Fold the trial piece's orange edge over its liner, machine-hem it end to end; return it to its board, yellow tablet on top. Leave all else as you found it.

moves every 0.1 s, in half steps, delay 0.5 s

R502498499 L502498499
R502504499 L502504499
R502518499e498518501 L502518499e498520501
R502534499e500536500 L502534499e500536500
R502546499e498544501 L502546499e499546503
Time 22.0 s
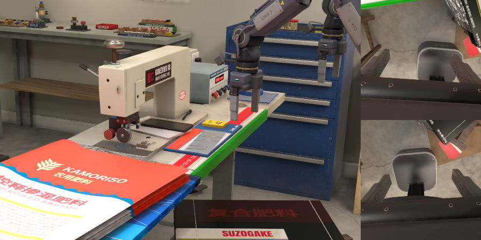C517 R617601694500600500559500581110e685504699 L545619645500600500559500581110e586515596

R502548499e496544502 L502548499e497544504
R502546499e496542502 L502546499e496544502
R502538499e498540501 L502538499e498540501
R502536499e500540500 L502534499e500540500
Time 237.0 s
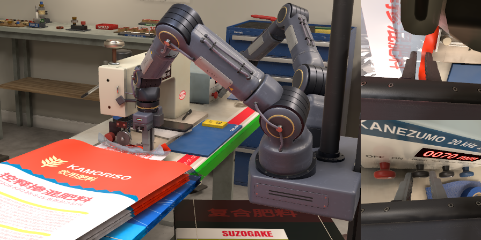C517 R543648840462573557535454581029e597558752 L474652656501600504539496592014e496550592

R499498498469500515500 L504504500502500508500
R499498498468500516500
R499498498468500516500
R499498498468500516500
R499498498468500516500
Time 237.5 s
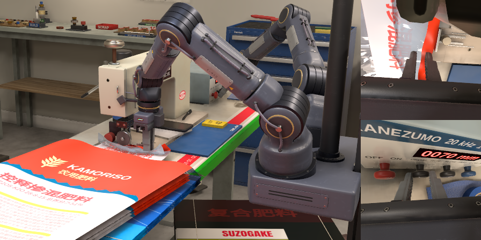C517 R543648840459576550537463585029e600561754 L475651656497600504539497592015e497548593

R499498498468500516500 L502504499
R497498499467500514500 L497504499502500504500
R497498499469500513500 L490502503504500509500
R497498499473502513500 L476502509508500521500
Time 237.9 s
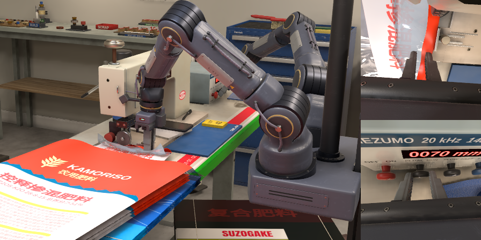C517 R543648839451582530539490591029e604569757 L475651656496600504539497592014e498548593

R499498498480502510500 L465502515512500530500
L460502515515500535500
R500498500504502500500 L460500515517500534500
R499498503517502494500 L464500513515500531500
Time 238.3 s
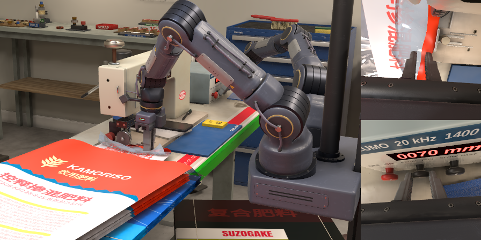C517 R543648839442581509539518591029e601582762 L474651657493600506539497592014e498547593

R501498502528502489500 L469498510512500525500e517490525
R501498502535502485500 L484498508507500514500
R501498502535502485500
R501498502535502485500
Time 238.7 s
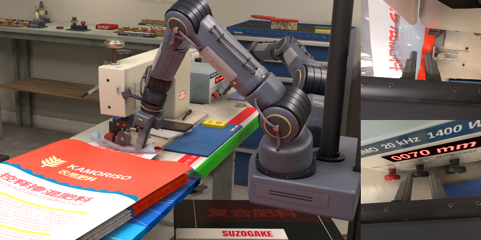C517 R543648839439579503538526589029e599588763 L466651660470594515540498592015e503543597

R501498502533500486500
R501498502533500486500
R501498502535500485500
R499498503535500485500
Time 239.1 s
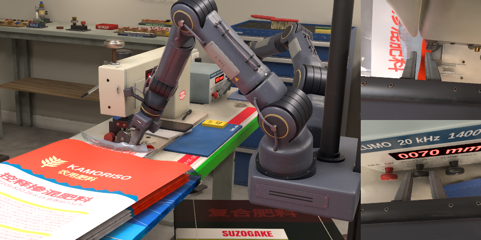C517 R543648839447582522539500592029e604573759 L462650662459589520540497592015e505541600

R499498503533500486500
R498498501526500490500
R498498501515500495500
R500498500508500498500 L501500497
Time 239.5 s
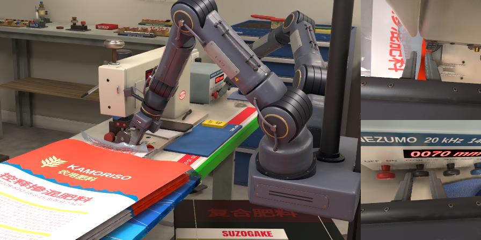C517 R543648840457578545538470588029e603564755 L462650662459589520540497592015e505541600

hold
hold
hold
hold
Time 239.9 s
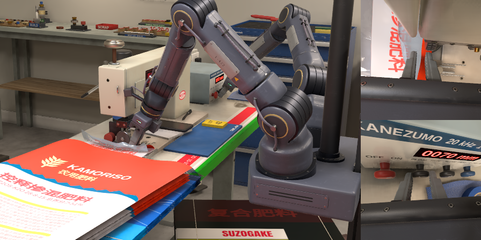C517 R543648840462573557535455582029e597558752 L462650662459589520540497592015e505541600

L505490496
L510478493
L514464493
L514460493499500498526
L521472492501502484500
L526488490501504466500
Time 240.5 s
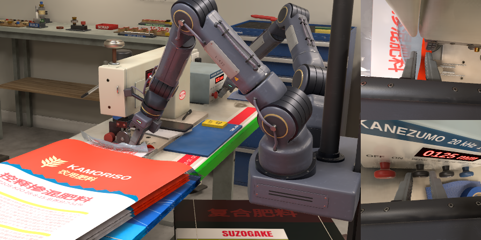C517 R543648840462573557535454582029e597558752 L462650662459589520540497592015e506540600

L529496491502506457500
L534500492502506453500
L530500492502506459500
L522500494501504470500
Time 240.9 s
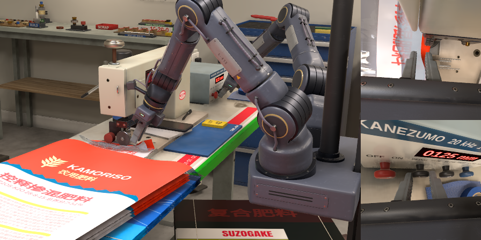C517 R543648840462573557535454581029e597558752 L465643661461590520540497592015e508537594

L512500497501502484500
hold
hold
hold
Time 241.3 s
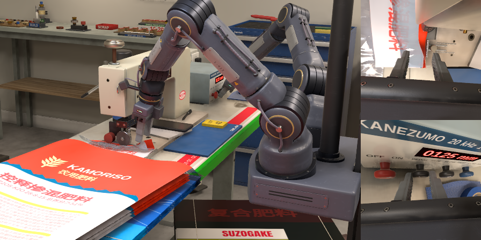C517 R543648840462573557535454581029e598558752 L471642659492597522540483590041e500544584

hold
hold
L500500496
hold
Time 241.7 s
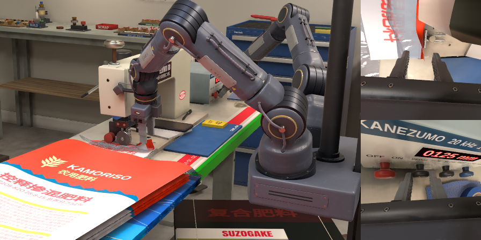C517 R543648840462573558535454581029e597558752 L473643659502597523539478589041e499546583

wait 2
L499512498503500496503
L497524499506500495503
L497524499506500495503
L500514500507502497503
L502510499509502496500
L502508499509500496500
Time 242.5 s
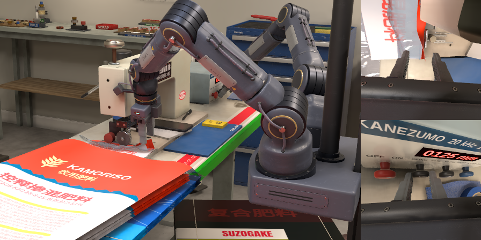C517 R543648840462572558535454581029e597558752 L473643659502597523539478589041e498547582

L501508497509500496500
L502508499507500497495
hold
L502502499502500499494
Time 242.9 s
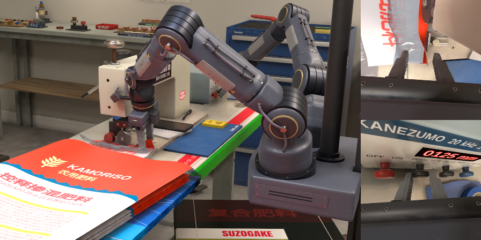C517 R543648840462572558535454581029e597558752 L473648659506596528539472588044e495551580

L500502496505500497496
L499500494508500498497
L499502494510500497500
L498502492509502496492
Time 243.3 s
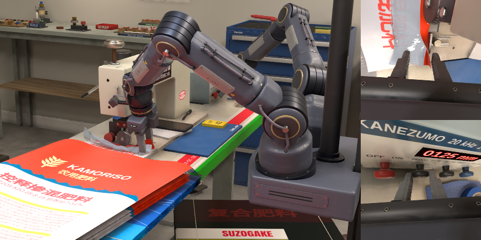C517 R543648840462572558535454581029e597558752 L473649659509594533538466586038e494553578

L497504490509502496500e491522471
L499500494509500496496
L499502494
L499504494500500500497
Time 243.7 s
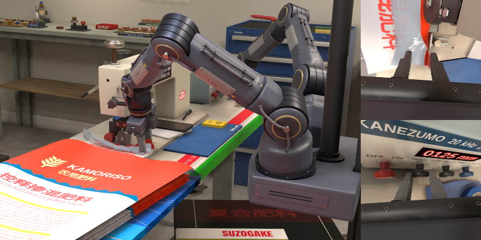C517 R543648840462572558535454581029e597558752 L473649659510592537538462584033e494554575

L499506494493500503500
L499506494484500508500
L500510496472498511497
L500510496467498514500
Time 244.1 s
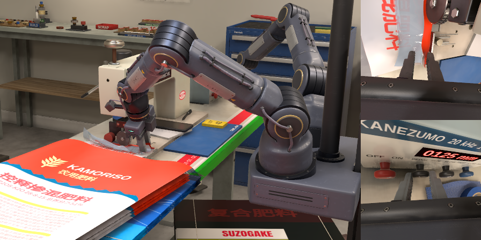C517 R543648840462572558535454581029e597558752 L472649657513589543537455582020e492558570

L501510497468498516503
L500510496471498514500
L500508496472498511500
L500508496476498509500
